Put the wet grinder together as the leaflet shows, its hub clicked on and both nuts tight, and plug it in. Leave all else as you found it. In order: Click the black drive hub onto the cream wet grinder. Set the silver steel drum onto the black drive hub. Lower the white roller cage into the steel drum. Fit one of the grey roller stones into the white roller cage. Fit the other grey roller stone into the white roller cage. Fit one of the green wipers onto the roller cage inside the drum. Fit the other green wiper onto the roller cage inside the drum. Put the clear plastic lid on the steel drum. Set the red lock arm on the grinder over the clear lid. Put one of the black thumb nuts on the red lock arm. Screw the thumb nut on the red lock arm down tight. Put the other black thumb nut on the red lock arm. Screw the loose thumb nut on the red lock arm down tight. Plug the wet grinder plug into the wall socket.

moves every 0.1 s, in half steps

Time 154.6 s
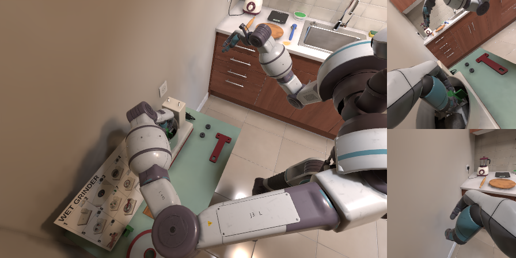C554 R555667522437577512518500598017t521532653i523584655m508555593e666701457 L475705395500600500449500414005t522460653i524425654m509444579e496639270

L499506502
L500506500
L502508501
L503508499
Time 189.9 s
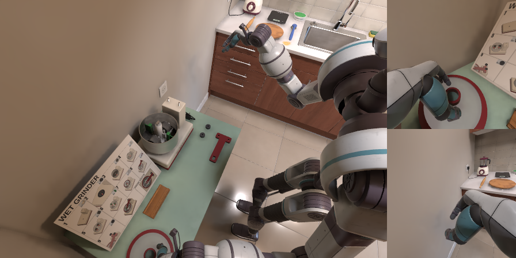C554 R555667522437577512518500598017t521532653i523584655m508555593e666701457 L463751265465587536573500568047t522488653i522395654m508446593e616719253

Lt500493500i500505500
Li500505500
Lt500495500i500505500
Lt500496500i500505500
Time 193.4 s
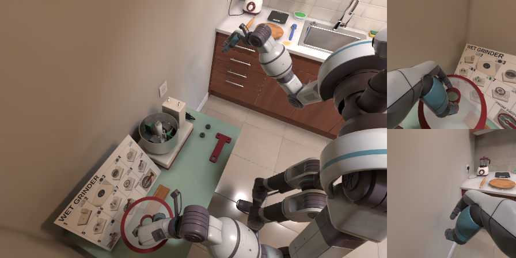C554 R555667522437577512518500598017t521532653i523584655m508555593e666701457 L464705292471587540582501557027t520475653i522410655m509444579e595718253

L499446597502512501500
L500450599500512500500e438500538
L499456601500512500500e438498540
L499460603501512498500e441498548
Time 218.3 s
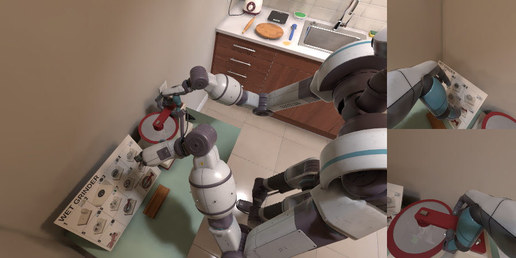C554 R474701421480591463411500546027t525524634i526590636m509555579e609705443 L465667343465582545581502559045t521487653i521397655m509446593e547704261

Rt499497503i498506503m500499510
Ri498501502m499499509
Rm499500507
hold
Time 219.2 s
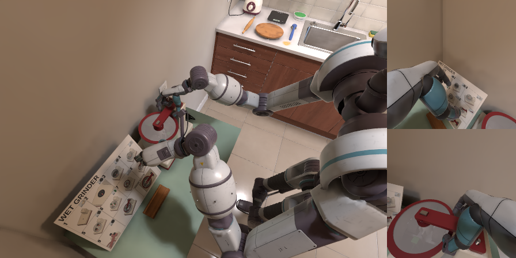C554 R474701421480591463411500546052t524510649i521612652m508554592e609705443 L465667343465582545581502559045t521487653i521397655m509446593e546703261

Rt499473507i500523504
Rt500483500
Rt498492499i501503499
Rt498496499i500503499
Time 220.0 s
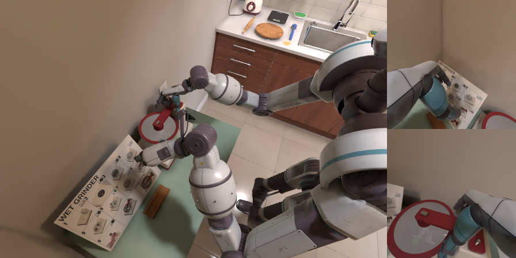C554 R474699421480591463411500546080t521489652i521624654m508554592e609705443 L465667343465582545581502559045t521487653i521397655m509446593e547704261

R503442499502496501500t500512501i500489501
R511422499504490499500t500510500i500492499
R527416503509482499500t500506500i500494498
R549420504511478498500i500494499
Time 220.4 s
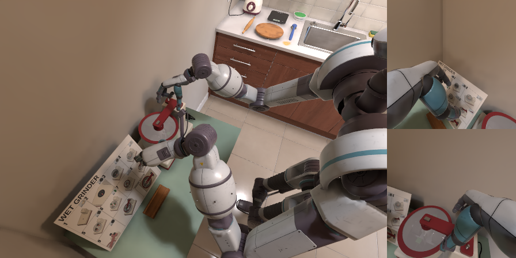C554 R478683421483592466408497538060t522503654i522612654m508554592e604700448 L465667343465582545581502559045t521487653i521397655m509446593e546703261

R572444506511476498500t500501498i500493500
R591480506513474498500t500504499i500491500
R595518505513472498500t500508500i500489500
R588546507513470498500t500510500i500489500
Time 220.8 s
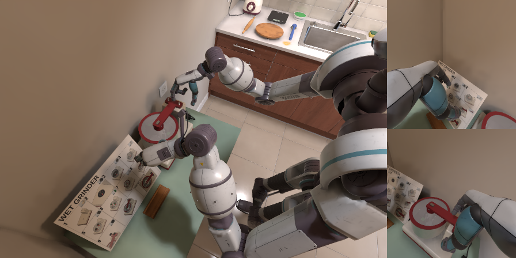C554 R496681422489596473402494520049t522508653i522601654m508554592e614698458 L465667343465582546581502559045t521487653i521397655m509446593e547704261

R578564506512470496500t500511500i500489500
R568578504512470496500t500511500i500495500
R558586503513472498500t500511500i500495500
R550592502513472498500t500501500
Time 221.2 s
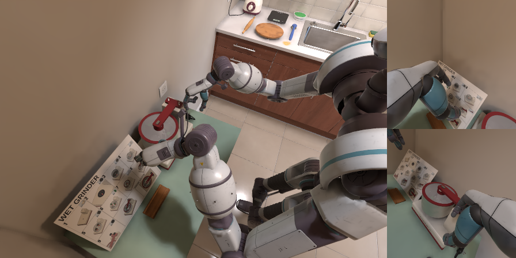C554 R510698424495598481400495499032t522521653i522593655m508554592e634698463 L465667343465582546581502559045t521487653i521397655m509446593e547704261

R544594500513470498500t500508499i501488498m500500498
R540596501513472498500t499500500i500499500m500500501
R535600502513474498500t500504500
R529602501513474498500t500506500i500497500m500500501
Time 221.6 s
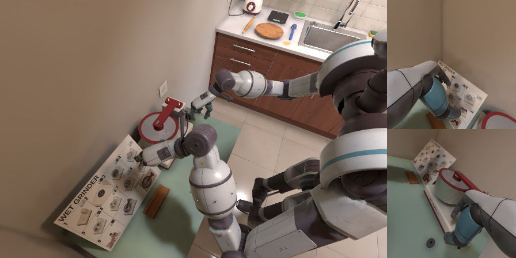C554 R519718424499600491402497478028t521523653i522590654m508554593e648697466 L465667343465582545581502559045t521487653i521397655m509446593e547703261

R525596502511476499500t500502500i499502500
R521586501509480499500
R517572499509484499500m500500501
R513558500506486500500
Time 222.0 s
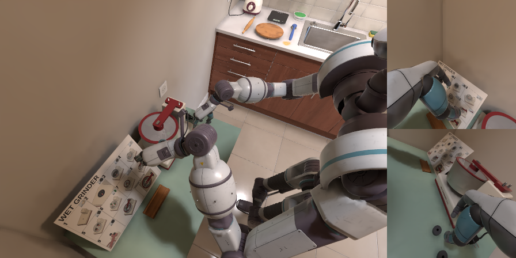C554 R523736425500600498407499464027t521525653i522591654m508554593e654696466 L465667343464582545581502559045t521487653i521397655m509446593e546703261

R509544499504490499500e511504493
R504528499
R502514501502498501500
R502506501
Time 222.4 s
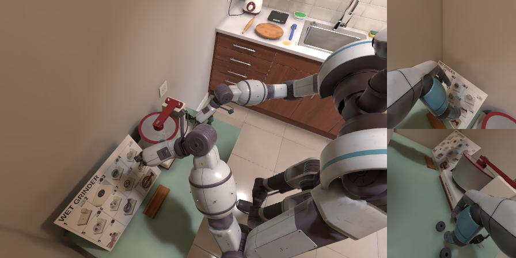C554 R524741425500600500408500461027t521525653i522591654m508554593e656696465 L465667343465582545581502559045t521487653i521397655m509446593e547703261

hold
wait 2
R501504498
R501510498
R501512496
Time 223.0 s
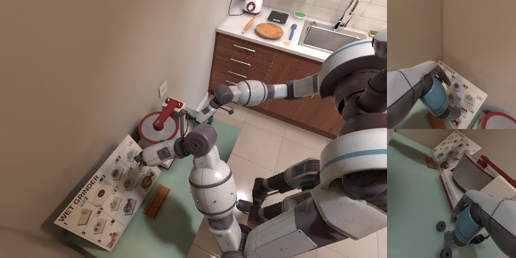C554 R524742424500600500408500461027t521525653i522591654m508554593e656697465 L465667343465582545581502559045t521487653i521397655m509446593e547703261

R501512496
R501512496
R501512496
R501510496
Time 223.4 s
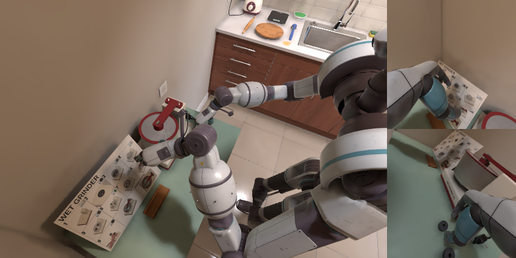C554 R524744424500600500408500461027t521525653i522591654m508554593e656697464 L465667343465582545581502559045t521487653i521397655m509446593e547703261

R501510498
R501512498
R501512496
R501512496
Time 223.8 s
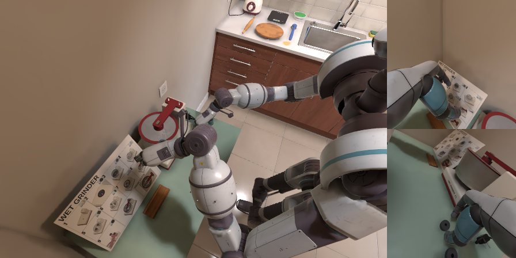C554 R524747423500600500408500461027t521525653i522591654m508554593e657698463 L465667343465582545581502559045t521487653i521397655m509446593e547703261

R501510498
R501510498
R501510496
R501512496
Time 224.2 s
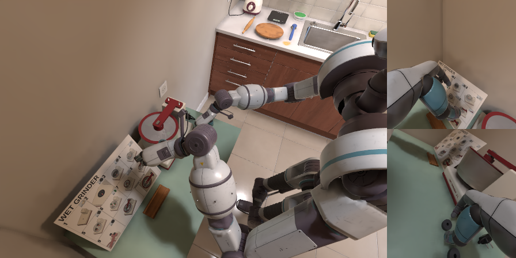C554 R525749422500600500408500461027t521525653i522591654m508554593e657699462 L465667343465582545581502559045t521487653i521397655m509446593e547703261

R501512496
R501510496
R501510496
R501512498
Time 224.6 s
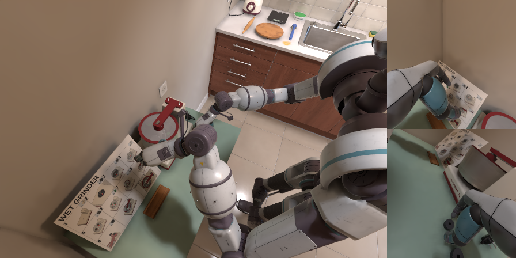C554 R525751422500600500408500461027t521525653i522591654m508554593e657699461 L465667343465582545581502559045t521487653i521397655m509446593e547703261

R501512498
R501510498
R501508498
R502508501
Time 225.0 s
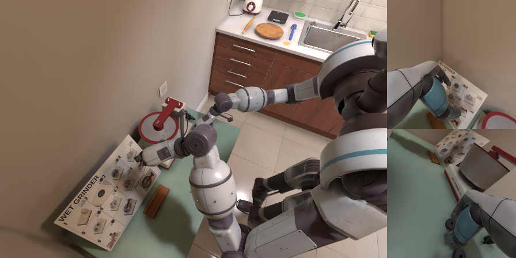C554 R525754421500600500408500461027t521525653i522591654m508554593e658700461 L465667343465582545581502559045t521487653i521397655m509446593e547703261

R502508501
R500500500
hold
hold
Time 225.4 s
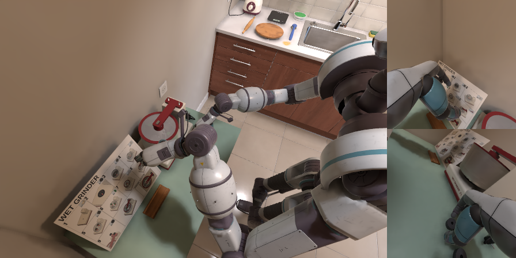C554 R525754421500600500408500461027t521525653i522592654m508554593e658700461 L465668343465582545581502559045t521487653i521397655m509446593e547703261

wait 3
Rt500501500
Rt500504500i500497500
Rt500505500i500496500
hold
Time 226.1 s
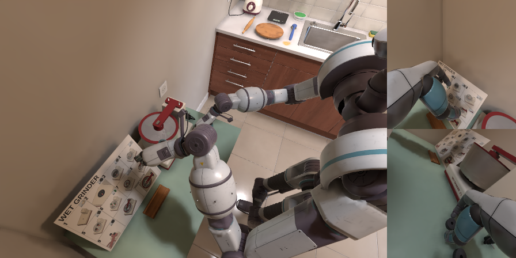C554 R525754421500600500408500461024t521528653i522590654m508554593e658700461 L465667343465582545581502559045t521487653i521397655m509446593e547703261

Rt500504500i501496500
Rt500503500i501496500
Rt500503500i501496500
Rt500503500i500496500
Rt500503500i500496500
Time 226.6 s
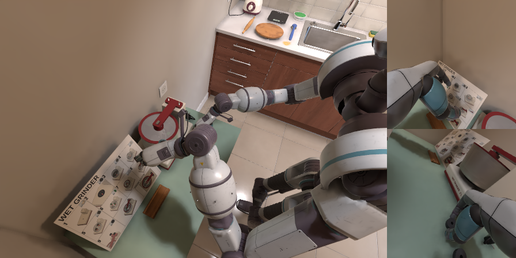C554 R525754421500600500408500461016t522533653i523585655m508554593e658700461 L465667343465582545581502559045t521487653i521397655m509446593e547703261

Rt500504500i500496500
Ri500496500
R502502501t499500500i500499500
R502506501t500506498i501493498m500500498
R500508500t501513496i502487496m500499496
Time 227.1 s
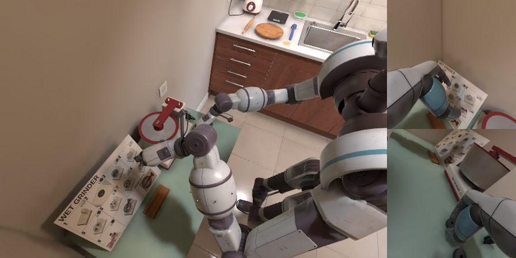C554 R525754421500600500408500461014t521534653i523584655m508554593e658700461 L465667343465582545581502559045t521487653i521397655m509446593e547703261

R500510500t502517495i503483495
R502510501t502515496m500500496
Ri502484496m500500496
Rm500500496
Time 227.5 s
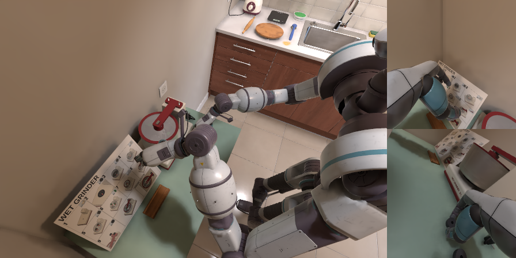C554 R525754421499600500408499461011t521536652i523582654m508554588e658700461 L465668343465582545581502559045t521487653i521397655m509446593e547703261

R502508501m500500496
Rm500500496
hold
Rm500500496
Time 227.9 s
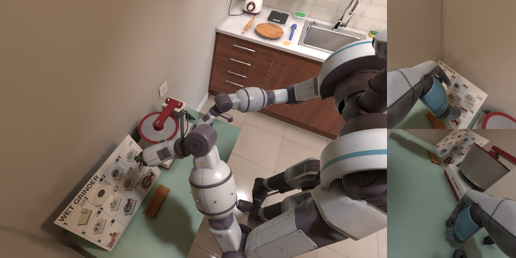C554 R525754421499600500408499461011t521536652i523582654m509554583e658700461 L465668343465582545581502559045t521487653i521397655m509446593e547703261

hold
R502506501
R504490501m500502498
R502466501
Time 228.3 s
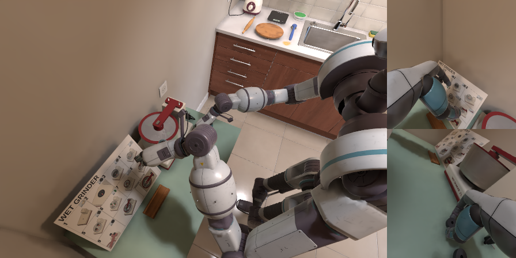C554 R525754421500600500408500461011t521536652i523582654m509554580e658700461 L465668343465582545581502559045t521487653i521397655m509446593e547703261

R497436501501494498500
R496416499500488500500
R495404502500482500500
R492398504499478497500
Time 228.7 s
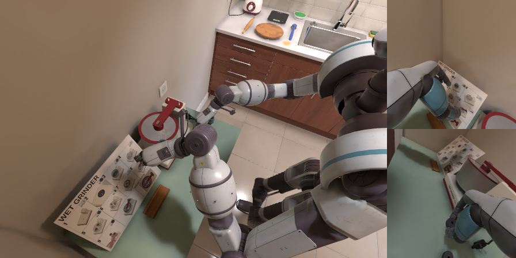C554 R525737421499600500411500454012t521536652i523582654m509556579e654694468 L465667343464582545581502559045t521487653i521397655m509446593e547703261

R485396506499476497500
R481396506499474497500
R475398506498474499500e437468531
R470398509498474499500e430470525
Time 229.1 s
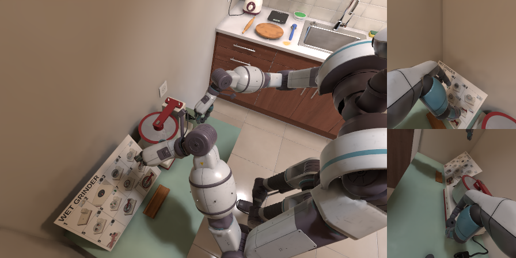C554 R521715423499600500421500439012t521536652i523582654m509556579e643686476 L465667343464582545581502559045t521487653i521397655m509446593e547703261

R463402510499474497500e421470520
R455402514501472498500
R448408516499472497500
R443414519499474497500
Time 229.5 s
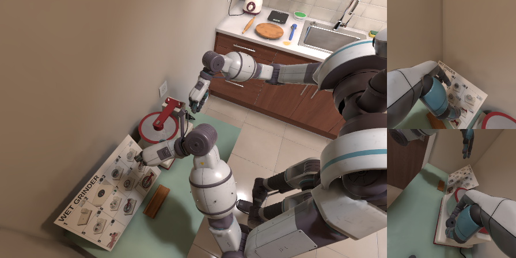C554 R512695425500600500435500424012t521536652i523582654m509556579e626679480 L465667343464582545581502559045t521487653i521397655m509446593e547703261

R432422521498476499500
R424432525500476500500
R421454526500478500500
R426476523500482500500
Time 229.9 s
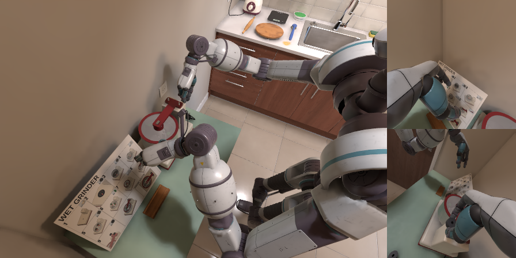C554 R497681430500600500449500414012t521536652i523582654m509556579e605672479 L465667343464582545581502559045t521487653i521397655m509446593e547703261

R445504517500488500500
R471524509500494500500
R490532505502498501500
R499524502
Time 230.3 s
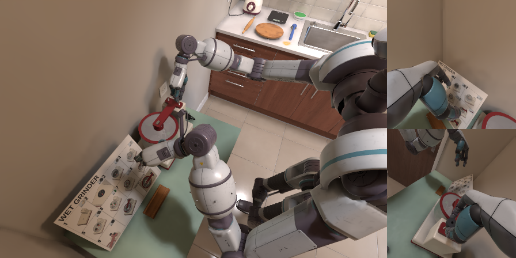C554 R489685433501600500455500411012t521536652i523582654m509556579e599671476 L465668343465582545581502559045t521487653i521397655m509446593e547703261

R500512500
hold
hold
hold
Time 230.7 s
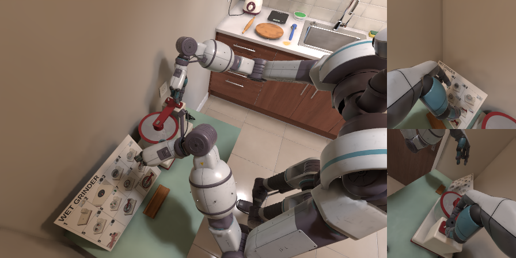C554 R489687433500600500455500411012t521536652i523582654m509556579e599671476 L465667343465582545581502559045t521487653i521397655m509446593e547703261

hold
R500504500
R501508498
R501512498
R499512497
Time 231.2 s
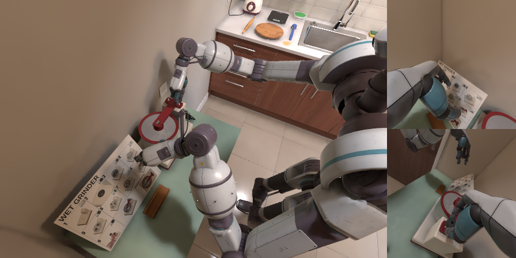C554 R489688433500600500455500411012t521536652i523582654m509556579e599672476 L465667343465582545581502559045t521487653i521397655m509446593e547703261

R499512497
R500512500
R502512501
R500512500
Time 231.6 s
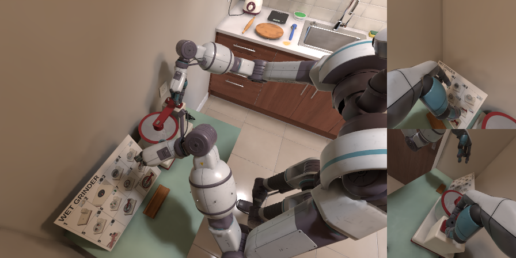C554 R489691432500600500455500411012t521536652i523582654m509556579e600673475 L465667343465582545581502559045t521487653i521397655m509446593e547703261

R500510500
R500508500
R500506500
R500506500
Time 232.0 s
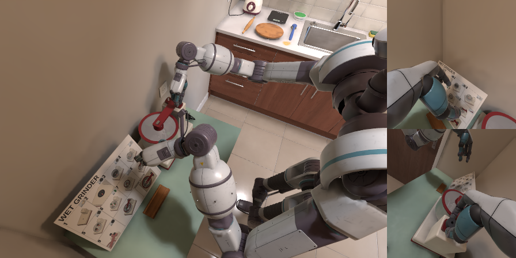C554 R489692432500600500455500411012t521536652i523582654m509556579e601674475 L465667343465582545581502559045t521487653i521397655m509446593e547703261

R500506500
R500508500
R500510500
R500500500
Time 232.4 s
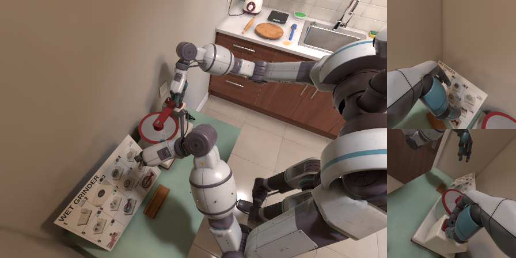C554 R489693432500600500454500411012t521536653i523581654m509556579e601674475 L465667343464582545581502559045t521487653i521397655m509446593e547703261

hold
hold
hold
hold
hold
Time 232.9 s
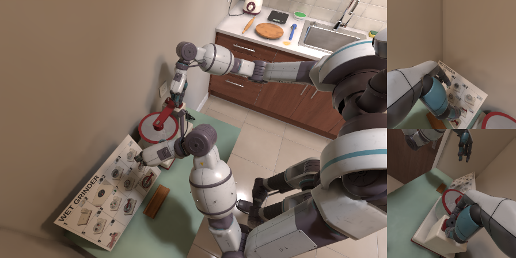C554 R489693432500600500455500411013t521535653i523582654m509556579e601674475 L465667343464582545581502559045t521487653i521397655m509446593e547703261

Rt501509498i501491498
Rt500502500i500498500
Rt500499500i500501500
hold
Rt500499500i500501500
Ri500501500
Rt500496500i499504500
Rt501490500i499509500m500499506
Rt501489500i499509500m500498509
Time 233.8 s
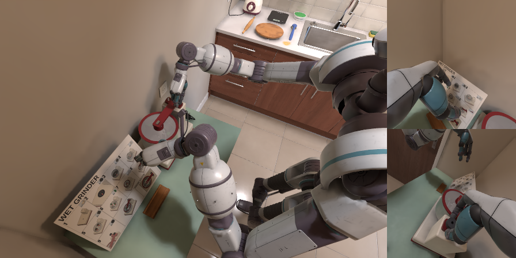C554 R489693432500600500455500411020t521530653i522587654m509555580e601674475 L465667343465582545581502559045t521487653i521397655m509446593e547703261

Rt500492500m500499510
Rm500500507
Rm500501505 L500500500
hold
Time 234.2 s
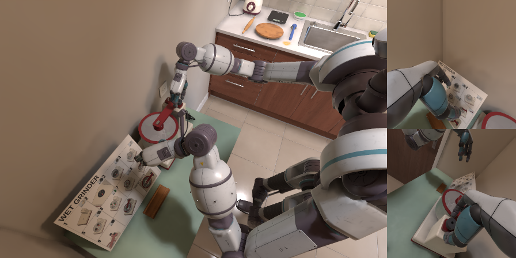C554 R489693432500600500455500411031t522522653i522593654m509554590e601674475 L465667343465582545581502559045t521487653i521397655m509446593e547703261

Rm500500502
hold
Rm500500501
hold
R502498505
R511490518
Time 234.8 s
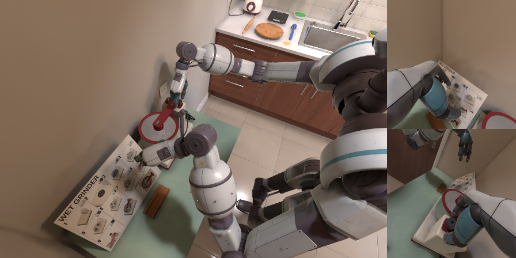C554 R489692433500600500455500411031t521522653i522594654m509554593e601674475 L465667343465582545581502559045t521487653i521397655m509446593e547703261

R512486527
R502492526
R490498522
R488498523i500494500
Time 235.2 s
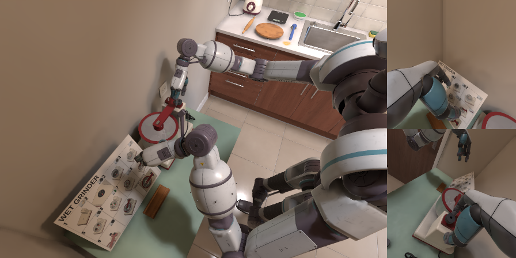C554 R489691438500600500455500411034t521522653i521599655m509554593e602672477 L465667343464582545581502559045t521487653i521397655m509446593e547703261

R491498526500500500500i500492500
R500500530i500491499
R507500528i501490499
R516502522i501489499
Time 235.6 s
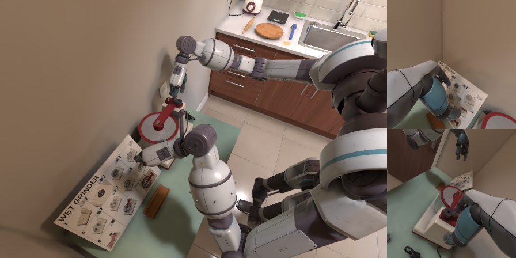C554 R488691443500600500454500411034t521522653i521598655m509554593e601671478 L464668343465582545581502559045t521487653i521397655m509446593e547703261

R521502518i501488499
R528500512i501490499
R530500504
R528502497
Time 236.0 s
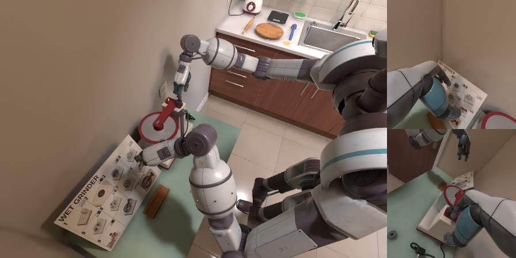C554 R493691445500600500454500411028t521522653i522587654m509554593e606671480 L465667343465582545581502559045t521487653i521397655m509446593e547703261

R523502493i499503500
R518502489i499505501
R515500486i499506501
R511500480i499506501
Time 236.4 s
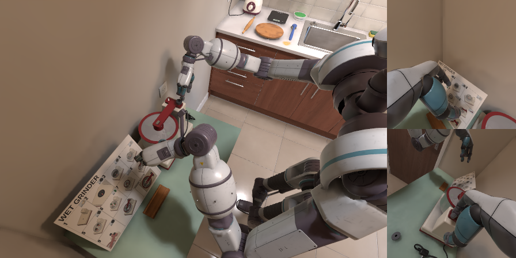C554 R497691443500600500455500411029t521522653i522589654m509554593e610672481 L465667343465582545581502559045t521487653i521397655m509446593e547703261

R506502477i499507500
R500502475
R493502472i499509500
R485502476i498510501
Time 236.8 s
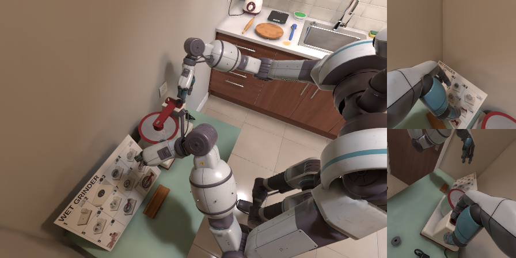C554 R498691438500600500455500411030t521522653i523591654m509554593e610673480 L465667343464582545581502559045t521487653i521397655m509446593e547703261

R479502482i498510501
R475502487i498508501
R472502495
R472502503i498503500
